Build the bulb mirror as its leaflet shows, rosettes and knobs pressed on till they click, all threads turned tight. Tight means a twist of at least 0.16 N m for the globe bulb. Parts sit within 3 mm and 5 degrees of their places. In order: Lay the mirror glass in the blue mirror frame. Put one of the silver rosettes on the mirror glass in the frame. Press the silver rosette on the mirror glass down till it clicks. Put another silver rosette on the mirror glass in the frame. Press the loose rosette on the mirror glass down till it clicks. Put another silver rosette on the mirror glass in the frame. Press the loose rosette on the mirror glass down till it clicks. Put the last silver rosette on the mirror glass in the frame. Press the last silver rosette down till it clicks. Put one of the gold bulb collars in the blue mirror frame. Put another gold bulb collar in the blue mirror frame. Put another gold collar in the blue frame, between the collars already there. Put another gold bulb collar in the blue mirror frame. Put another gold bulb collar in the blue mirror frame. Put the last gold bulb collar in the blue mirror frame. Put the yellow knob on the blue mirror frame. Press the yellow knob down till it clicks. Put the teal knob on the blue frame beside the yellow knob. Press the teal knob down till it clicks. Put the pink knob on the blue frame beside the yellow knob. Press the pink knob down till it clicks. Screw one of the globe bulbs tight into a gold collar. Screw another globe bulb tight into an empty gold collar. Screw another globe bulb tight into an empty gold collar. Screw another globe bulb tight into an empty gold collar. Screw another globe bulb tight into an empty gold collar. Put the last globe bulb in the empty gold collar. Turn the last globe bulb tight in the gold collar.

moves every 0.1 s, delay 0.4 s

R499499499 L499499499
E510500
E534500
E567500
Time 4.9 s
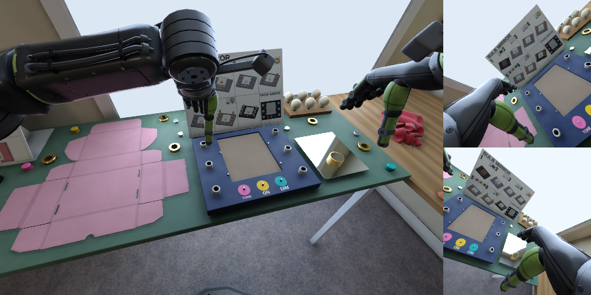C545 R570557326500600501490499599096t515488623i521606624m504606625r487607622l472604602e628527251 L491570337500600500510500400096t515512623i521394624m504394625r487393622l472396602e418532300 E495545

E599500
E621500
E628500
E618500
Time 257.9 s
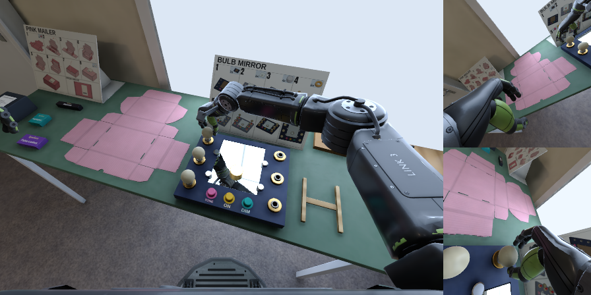C552 R486630375500600499432501573047t512515624i523576625m506577625r490540566l478539559e563564314 L380577314500600500482500402046t515484625i524423625m506423625r490460566l478461559e369548218 E500552

Rt499500500
R500499499
R495499498
R488499498
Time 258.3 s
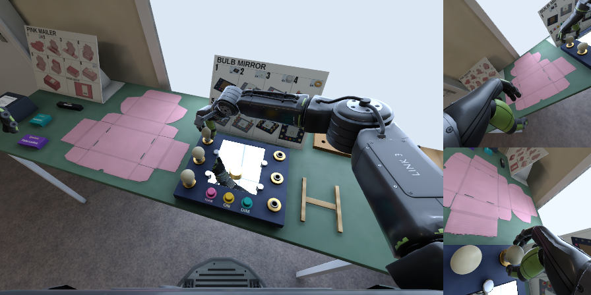C552 R485630372500600500432500573046t516517624i524577625m506577625r490540566l478539559e565564314 L380576314500600500482500402046t515484625i524423625m506423625r490460566l478461559e368548219 E500552

R482499500
R482499499
R498499481
R515499466t501505500e529492499
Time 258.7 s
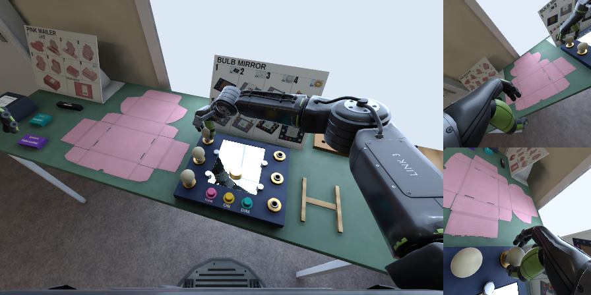C552 R483630372500600499432500573047t515515624i524577625m506577625r490540566l478539559e564564314 L380576314500600500481500402046t515484625i524423625m506423625r490460566l478461559e368548219 E500552

R518499483t500502500e521492499
R511499510
R510499520
R515499518t500499500
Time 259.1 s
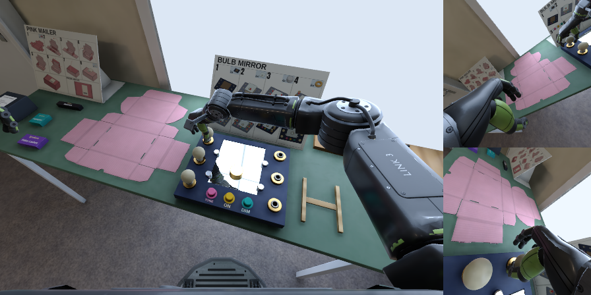C552 R480630366500600500432500573047t515516624i524577625m506577625r490540566l478539559e561564314 L380577314500600500482500402046t515484625i524423625m506423625r490460566l478461559e369548218 E500552

R518499514
R520500511m499496500
R523500505m500496500
R522499502m500498500
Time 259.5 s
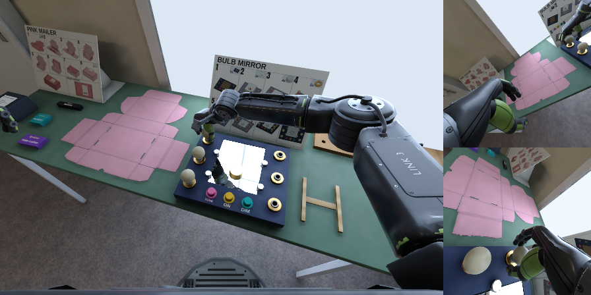C552 R485630370500600499432500573047t515517625i524577625m507580625r490540566l478539559e566563314 L380576314500600500482500402046t515484625i524423625m506423625r490460566l478461559e369548219 E500552

R501500513i498491500m500501500
R478500523i499489500m500501500
R477499508i499496500
R489499487i500501500e499494500
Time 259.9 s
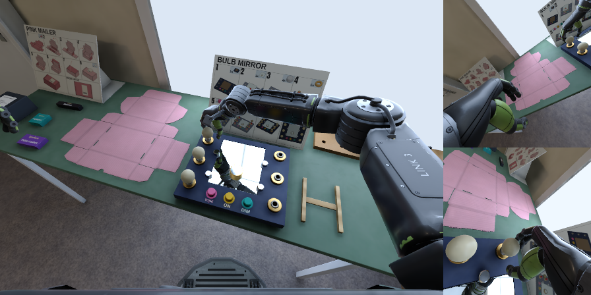C552 R492630373500600500432500573050t515516625i525585626m506576625r490540566l478539559e569563313 L380576314500600500481500402046t515484625i524423625m506423625r490460566l478461559e369548218 E500552

R491499479t502501500
R485499481t504502500
R479499490t505503500
R479498495t505505500
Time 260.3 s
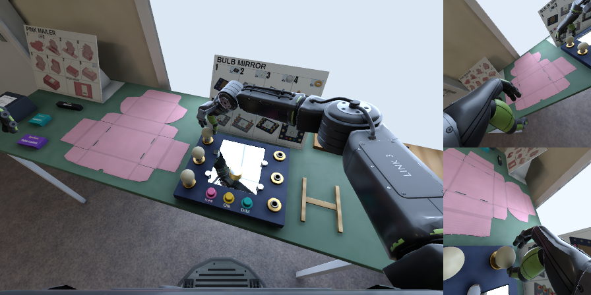C552 R486630377500600499432501573046t512515624i523575626m506577625r490540566l478539559e561565314 L380577314500600500482500402046t515484625i524423625m506423625r490460566l478461559e369548218 E500552

R496498480t504507500
R514499466t502507500
R518499483t499501500e521494499
R511498510t498499500
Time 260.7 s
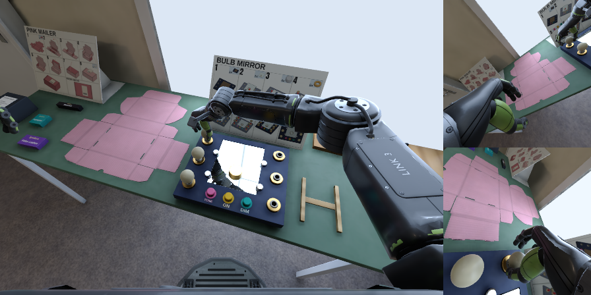C552 R479631372500600499432500573050t515512625i523577626m506577625r490540566l478539559e559564315 L380576314500600500482500402046t515484625i524423625m506423625r490460566l478461559e368548219 E500552

R510499520t498498500
R514500517
R510499511
R503498507t499505500i500495500m499498499
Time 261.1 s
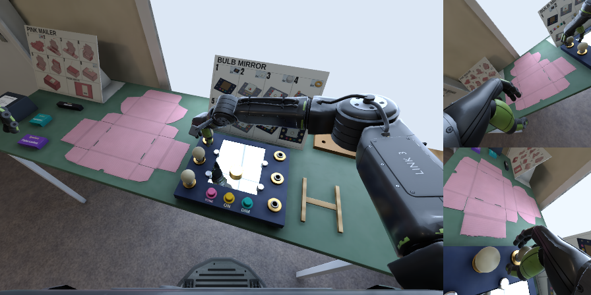C552 R482630365499600500432500573045t517518625i523577626m507578626r490540566l478539559e566562314 L380576314500600500481500402046t515484625i524423625m506423625r490460566l478461559e368548219 E500552

Ri500499500
R499499500t500505500m500501500
Rt500502500i500497500m500499500
Rt501508498i500494499m500495499r500500498l500500499
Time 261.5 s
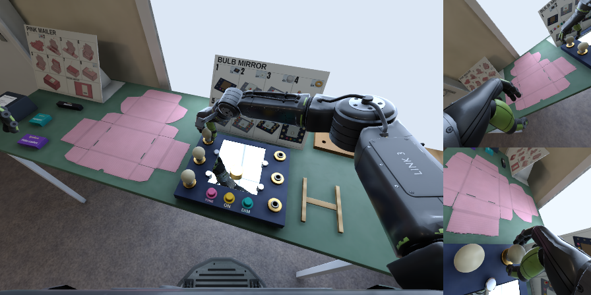C552 R486631371500600499432500573046t516517625i523578626m506579626r490540566l478539559e566563314 L380576314500600500481500402046t515484625i524423625m506423625r490460566l478461559e369548218 E500552

Rt501514497i499491498m500492498r500500497l501500497
Rt501516496
Rt502516497i499492499m500494499r500500497
Rr500500497l501500498
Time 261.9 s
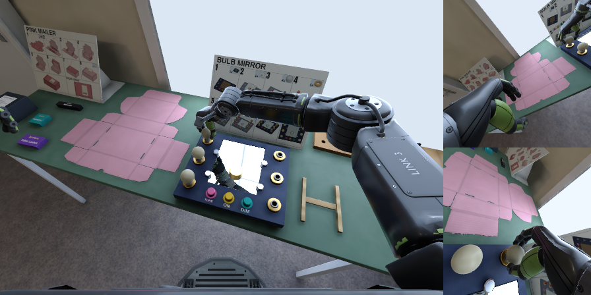C552 R485631372500600499432500573042t515520625i524575626m506578625r490540566l478539559e564563314 L380576314500600500482500402046t515484625i524423625m506423625r490460566l478461559e368548219 E500552

R501499499501501500500t502518496i499491499m500494499l500500498
R501498500501506500500t502517496r500500497l500500498
R501498500500512500500t502514497i499493498m500496499l500500498
R501498500500515500500t502515497i499492499m500495499r500501497l500501498
R501498500500516500500t503517496i499492498l500501498
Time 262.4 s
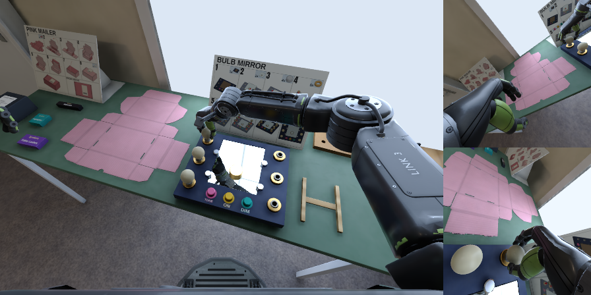C552 R485631372500600500432500574038t514521624i524574625m506575625r490540561l479540556e564563314 L380576314500600500482500402046t515484625i524423625m506423625r490460566l478461559e368548219 E500552

R501498500500516500500t504520495i499491498m500493498r500501498l500501498e492496501
R501498500500516500500t505521495i499490498
R501498500501516500500r499501499l500501499
R502498500501515500500t507520495i498491498m499492498l500501499
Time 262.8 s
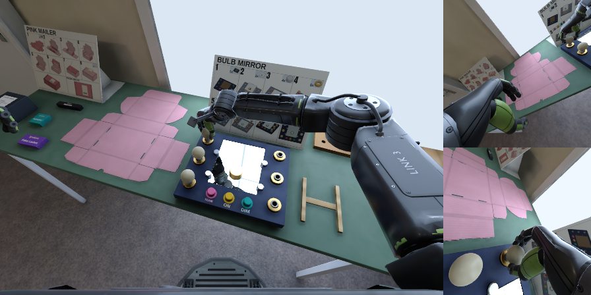C552 R485631372500600500446500584038t513521624i524573625m506575625r490541558l479540553e564562314 L380576314500600500482500402046t515484625i524423625m506423625r490460566l478461559e369548219 E500552

R502498501500512500500
R502498501500508500500t508520495r500501499
R503498501500506499500
R503498501500506499500
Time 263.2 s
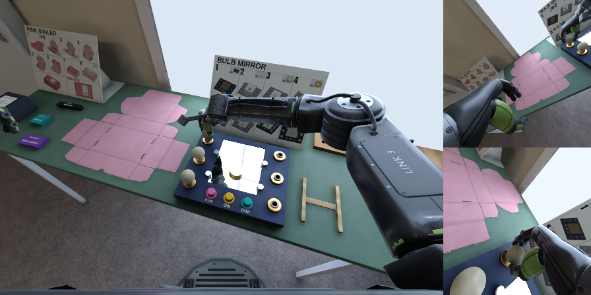C552 R485631372499600500466500594037t511521624i525572625m507575625r490541557l478541551e561562315 L380577314500600500481500402046t515484625i524423625m506423625r490460566l478461559e369548219 E500552

R503498501500507500500
R501499499500499500500
hold
hold
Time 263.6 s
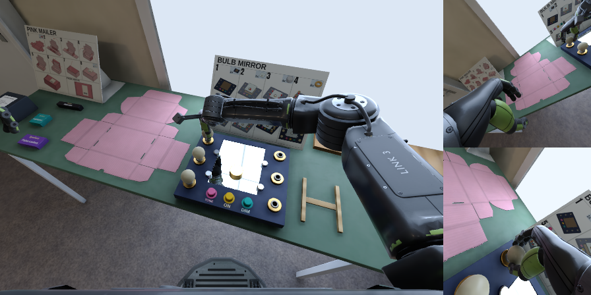C552 R485631372500600500477500597036t514522624i524572625m506575625r490542556l478542551e559562315 L380577314500600500482500402046t515484625i524423625m506423625r490460566l478461559e369548219 E500552

hold
hold
R501498499t504513497i499494499m500494498
Rt501504500i500498500m500498500
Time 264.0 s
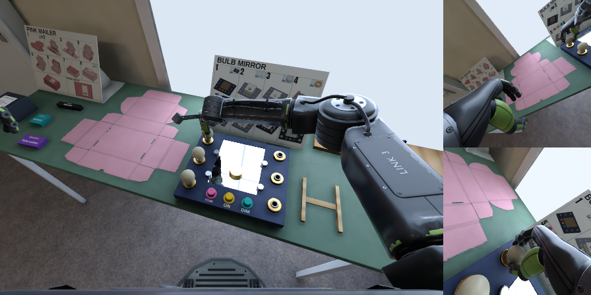C552 R484631371500600500476500597036t515522624i524572625m506575625r490542556l478542551e558563315 L380577314500600500481500402046t515484625i524423625m506423625r490460566l478461559e369548219 E500552

Rt500499500i500501500m500501500
R502496499t500497500i500503500m500503500
R502490499t500494500i500506500m500506500
R505483499t500492500i499507500m500506500r500498503l500499501
R516478496500501500500t500494500m500502500r500498506l501498505
R528476494500503500500t501497500i500502500r500498505l500498504
R542483492500504500500l501499506e538486495
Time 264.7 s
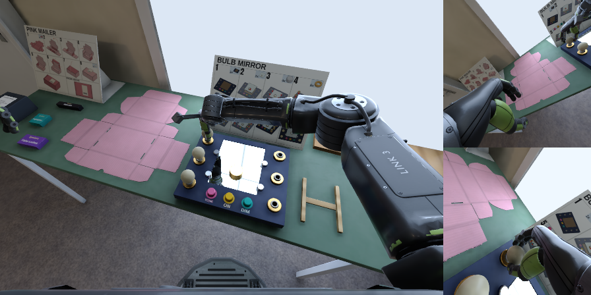C552 R485630371500600500477500597042t515519624i524575625m506577625r490542556l478542551e558562315 L380577314500600500482500402046t515484625i524423625m506423625r490460566l478461559e369548218 E500552

R552493490500504500500r500500502e543489492
R557498489500505500500r500500502l501500504e548493487
R559500488499506500500r500500502l500500502e548496483
R560498488499506500500r500500502e546497480
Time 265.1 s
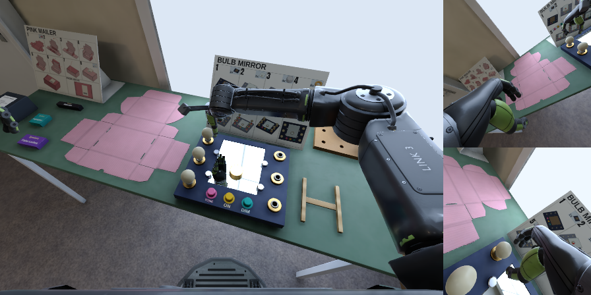C552 R493621370500600500479500598053t515513624i524580625m506581625r490540561l478540555e566558315 L380577314500600500481500402046t515484625i524423625m506423625r490460566l478461559e369548218 E500552

R559498489500505500500r500500502e545497476
R559500489500505500500r500500502e543498473
R559499489500505500500e540495471
R560500488499505500500
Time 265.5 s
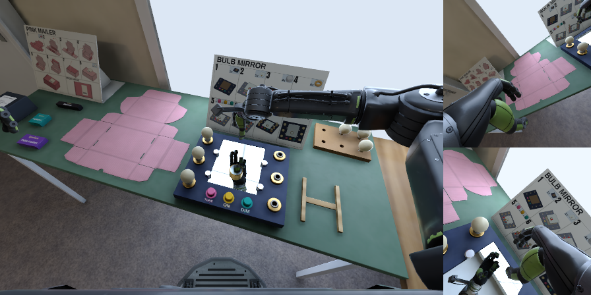C552 R518620366500600500487500599053t515513624i524580625m506580625r490540564l479539559e586554309 L380576314500600500482500402046t515484625i524423625m506423625r490460566l478461559e368548219 E500552

R560498489499506500500
R559499490500506500500
R559500491500505500500
R560499495500505500500e523495468
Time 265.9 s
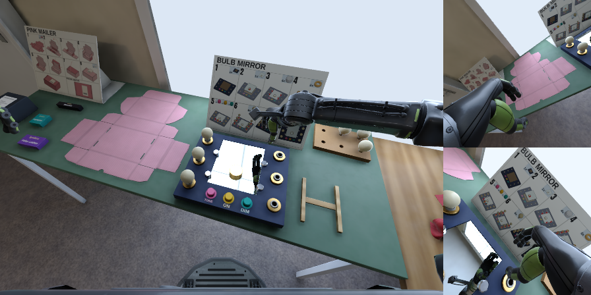C552 R543620362500600500495499600053t515513624i524580625m506580625r490540566l478539559e606553298 L380577314500600500482500402046t515484625i524423625m506423625r490460566l478461559e368548218 E500552

R560498501500506499500
R559499508500506499500
R558500514500505500500
R556499522500505500500
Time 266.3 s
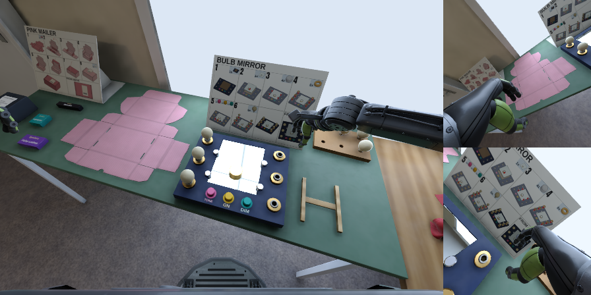C552 R569620358499600500503500600053t515513624i524580625m506580625r490540566l478539559e620553282 L380576314500600500482500402046t515484625i524423625m506423625r490460566l478461559e368548219 E500552

R553498528500505500500
R549499532500505500500
R547499534500505499500e487501522
R543499533501505499500e483503528
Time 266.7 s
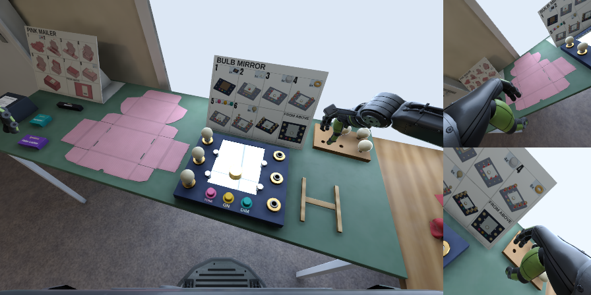C552 R595620363500600500512500599053t515513624i524580625m506580625r490540566l478539559e626552273 L380577314500600500481500402046t515484625i524423625m506423625r490460566l478461559e368548219 E500552

R538500530501504499500
R528510521501503499500
R517518512
R508515505
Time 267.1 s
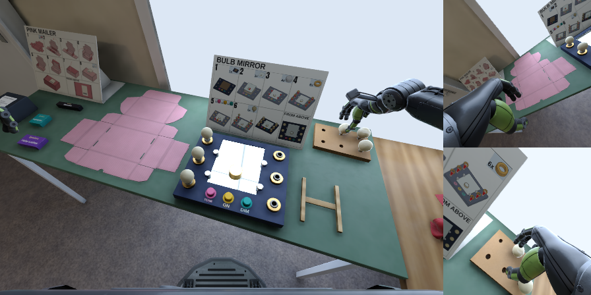C552 R616620378499600499519501598053t515513624i524580625m506580625r490540566l478539559e622552279 L380576314500600500482500402046t515484625i524423625m506423625r490460566l478461559e368548219 E500552

R503509501
hold
hold
hold
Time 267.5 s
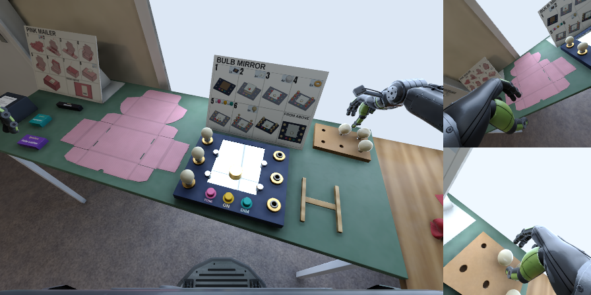C552 R626625386500600500523500597053t515513624i524580625m506580625r490540566l478539559e615557288 L380576314500600500482500402046t515484625i524423625m506423625r490460566l478461559e368548218 E500552

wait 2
R500499499
hold
R499499499
hold
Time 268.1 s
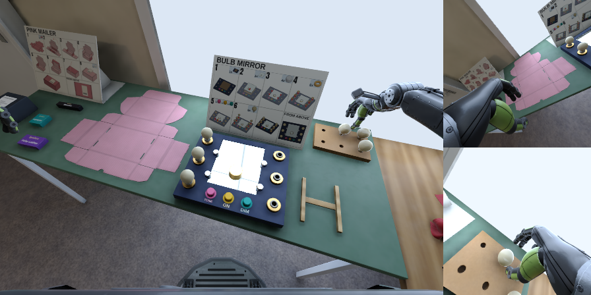C552 R627627386500600500523500597053t515513624i524580625m506580625r490540566l478539559e613559289 L380576314500600500482500402046t515484625i524423625m506423625r490460566l478461559e368548219 E500552

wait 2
R499506500
R498514501
R498521501
R499523500t500506500i500494500m501495500
R500518499t500503500i499499500m501500500
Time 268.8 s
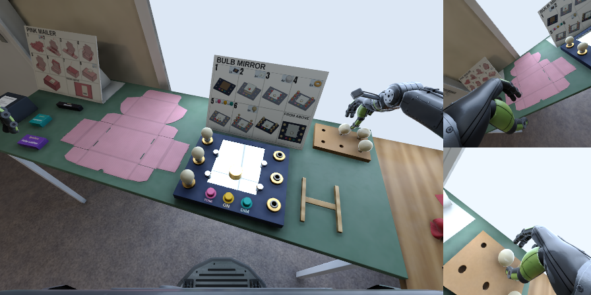C552 R626627386500600500523500597053t515513624i524580625m506580625r490540566l478539559e613559289 L380576314500600500482500402046t515484625i524423625m506423625r490460566l478461559e368548219 E500552

R500510499t500508500i499497500m500497500r500500499l500500499
R501503499t500504500i500495500m500496500r500500501l500499500
Rt500504500i500495500
Rt500503500i500495500m500496500r500500501
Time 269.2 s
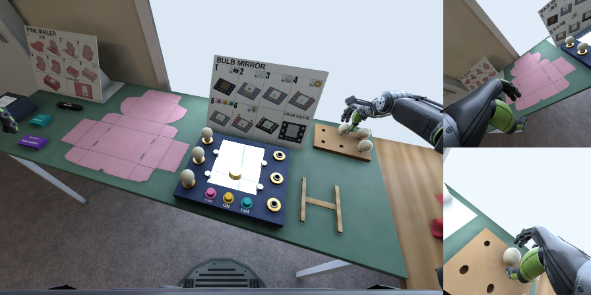C552 R626635387500600500523500597051t515514624i524579625m506579625r490540566l478539559e611564291 L380576314500600500482500402046t515484625i524423625m506423625r490460566l478461559e368548219 E500552

Ri500499500m500499500
Rt500509498i500497499m500497499r500501498l501501498
Rt501515497i499495499m500495499r500500497
Rt501515497i499494499m500494498r500500497l501501497
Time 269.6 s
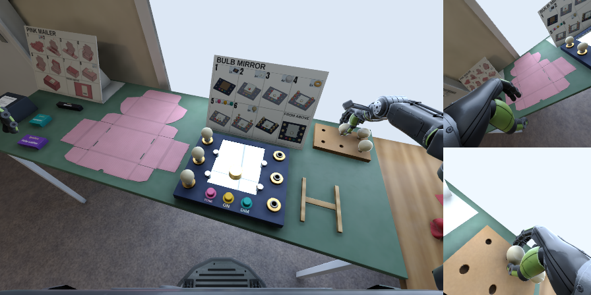C552 R626638387500600500523500597040t515519624i524574625m506575625r490540566l478539559e610566292 L380576314500600500481500402046t515484625i524423625m506423625r490460566l478461559e368548219 E500552

Rt501515497i499492499m500492498r500500497
Rr500500497l500500498
Rr500500497l500500498
R500497499r500500497l500500498
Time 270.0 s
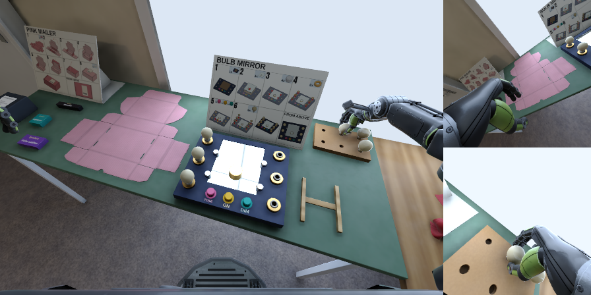C552 R626638387500600500523500597037t515522624i524573625m506575625r490540564l479540558e610566292 L380576314500600500482500402046t515484625i524423625m506423625r490460566l478461559e368548219 E500552

R500490499
R500481499r500501497l500501498
R498466497500499500500e511478493
R493457494500496500500
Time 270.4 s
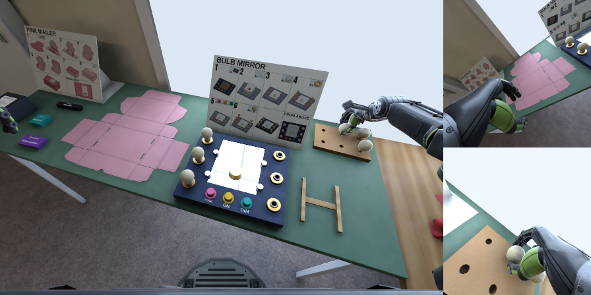C552 R626638387500600500523500597037t515522624i524572625m507575625r490540561l479540555e610566292 L380576314500600500482500402046t515484625i524423625m506423625r490460566l478461559e368548219 E500552

R481462485500489500500r500501498l500501498
R467476475499482501500
R456487468499476501500
R450494465500472501500r499501499
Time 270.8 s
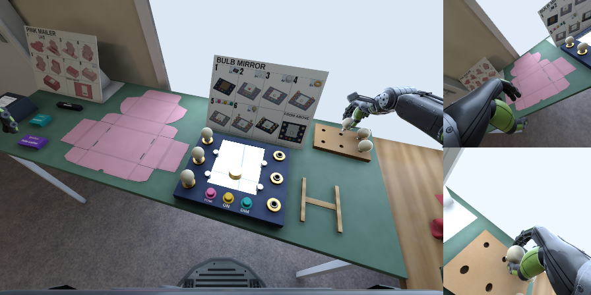C552 R625628386500600500521499598037t515522624i524572625m507575625r490541558l479541553e612561290 L380576314500600500481500402046t515484625i524423625m506423625r490460566l478461559e368548218 E500552

R448497463500470501500e514497476
R447498463500470501500e510496482
R446497463500470501500
R447497462499470501500
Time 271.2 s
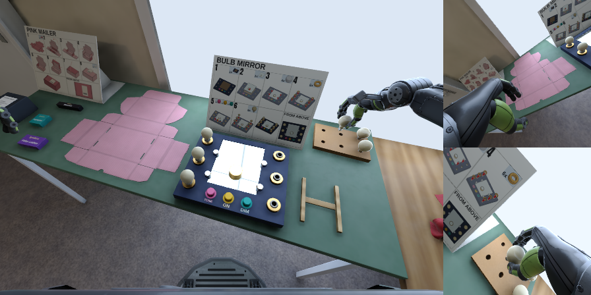C552 R610619376500600500492500600037t515522624i524572625m507575625r490542556l478542551e622554280 L380576314500600500481500402046t515484625i524423625m506423625r490460566l478461559e368548219 E500552

R447497463499470501500
R447498463499470501500
R447497463500470501500
R448497463500471501500
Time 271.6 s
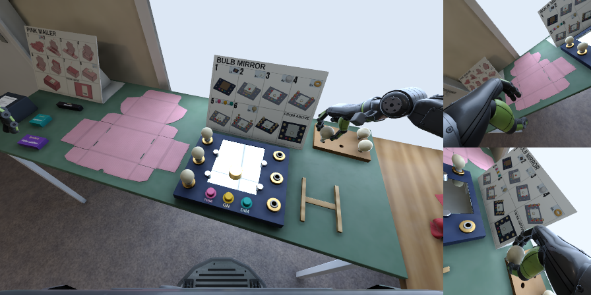C552 R587618359501600501450500587037t515522624i524572625m507575625r490542556l478542551e627553271 L380576314500600500482500402046t515484625i524423625m506423625r490460566l478461559e368548219 E500552

R450498465499472501500e494499513
R455500468499474501500
R466508476500481500500
R478517484500488500500
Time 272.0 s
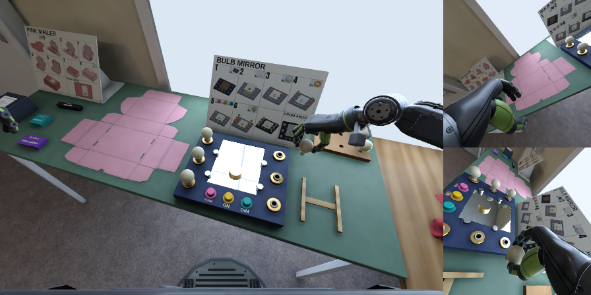C552 R564617343500600501418500557037t515522624i524572625m507575625r490542556l478542551e627554270 L380576314500600500482500402046t515484625i524423625m506423625r490460566l478461559e368548219 E500552

R490516492499494501500
R498510497499498501500
hold
hold
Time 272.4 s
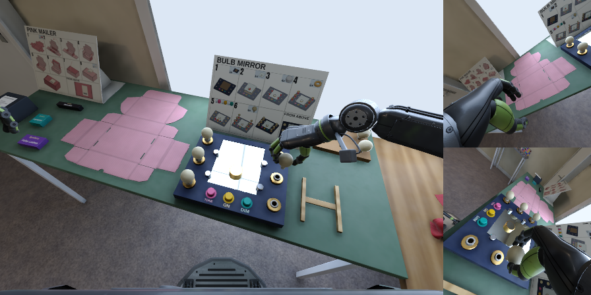C552 R548619331501600501404501527037t515522624i524572625m507575625r490542556l478542551e624554276 L380577314500600500481500402046t515484625i524423625m506423625r490460566l478461559e368548219 E500552

hold
hold
hold
hold
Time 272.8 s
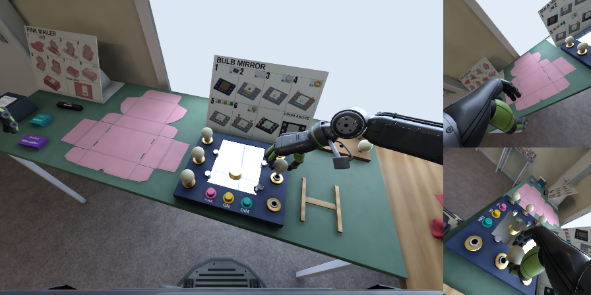C552 R546623330500600500403500523037t515522624i524572625m507575625r490542556l478542551e623557277 L380576314500600500482500402046t515484625i524423625m506423625r490460566l478461559e368548219 E500552

hold
R501500499
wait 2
R501499500
hold
R501500499
R503503498
R504506496
R504509497
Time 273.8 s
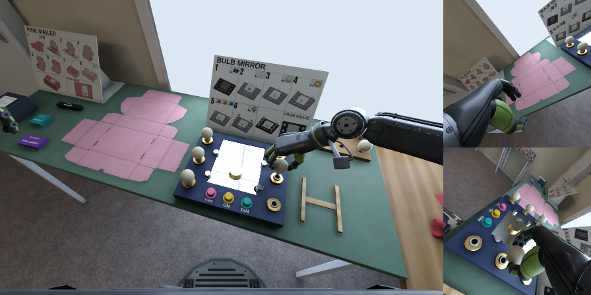C552 R546623330500600500403500523037t515522624i524572625m507575625r490542556l478542551e623557277 L380576314500600500482500402046t515484625i524423625m506423625r490460566l478461559e368548219 E500552

R502510498
R501509499
R500506500501502500500
R501504500501513500500
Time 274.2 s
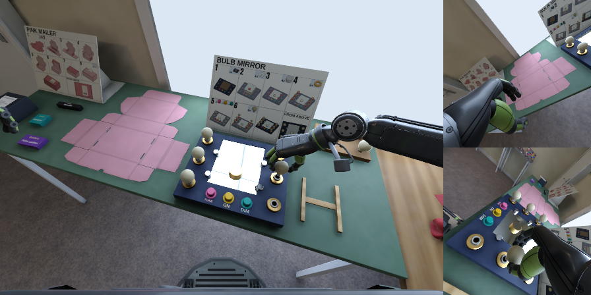C552 R547625329500600500403500523037t515522624i524572625m507575625r490542556l478542551e623557277 L380577314500600500482500402046t515484625i524423625m506423625r490460566l478461559e368548219 E500552

R501501499500524499500
R501500500500529499500
R501500500500530500500
R501500500500531500500
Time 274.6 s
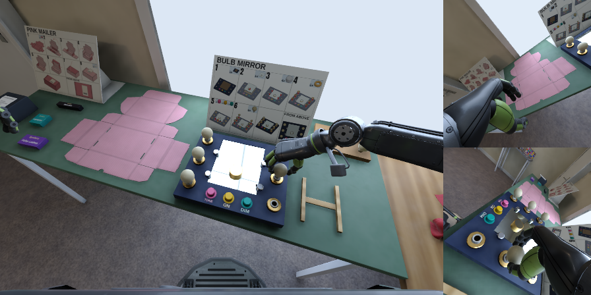C552 R547629329500600500404500527037t516521624i524572625m507574625r490542556l478542551e623559277 L380577314500600500482500402046t515484625i524423625m506423625r490460566l478461559e368548219 E500552

R501500501500529500500
R501500501500518500500e499501502
R501500501500507500500
hold
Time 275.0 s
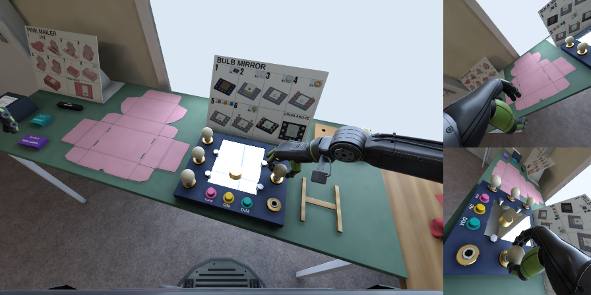C552 R547629330500600500423500564037t515522624i524572625m507574625r490542556l478542551e625558274 L380577314500600500482500402046t515484625i524423625m506423625r490460566l478461559e368548219 E500552

hold
R501499500t501512498i499495499m499494499r500501500
Rt500504500i500498500m500498500r500501500
R502499501t500499500i500501500m500501500r500499500
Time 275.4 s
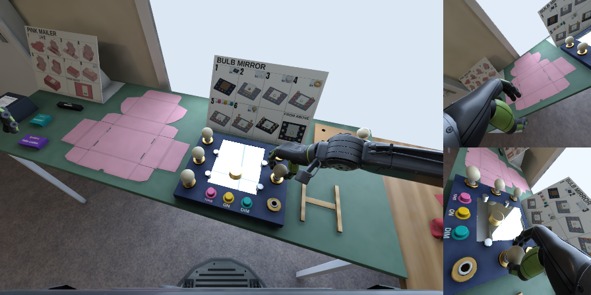C552 R546629330500600500439499580037t516521624i524572625m507574625r490542556l478542551e625559274 L380577314500600500481500402046t515484625i524423625m506423625r490460566l478461559e368548219 E500552

R502499501t500497500i500503500m500503500r500499500
R496499501t500497500i500504500m500504500
R489499502
R482499503m500499500
R482499501t500503499
R495499482t501506499
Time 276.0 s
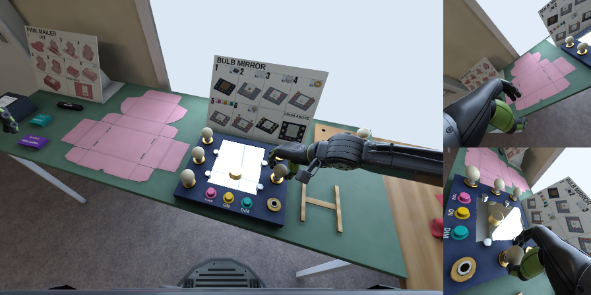C552 R547629330500600500439500580042t516518625i524574625m507576625r490542556l478542551e625559274 L380577314500600500482500402046t515484625i524423625m506423625r490460566l478461559e368548219 E500552

R510499465t500507499
R513500481t500502500i500501500m500501500r500499502l500499501
R510500509t499500500r500498503
R512500520l500499501
